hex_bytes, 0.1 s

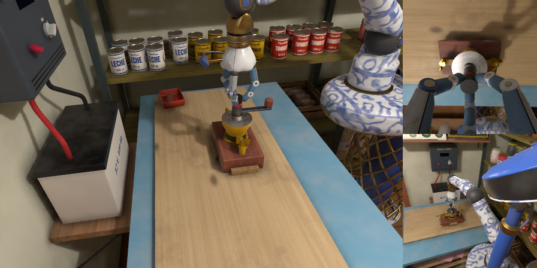R 83 387 684, 0 100 0, 36 0 93, 24, tips 0 -20 147, 17 9 146, -17 10 147. Base. Camera 593, -3 60 80, 100 5 0

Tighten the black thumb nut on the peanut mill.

8008008008038018B3D2A8008008008008008007F1801802800800800
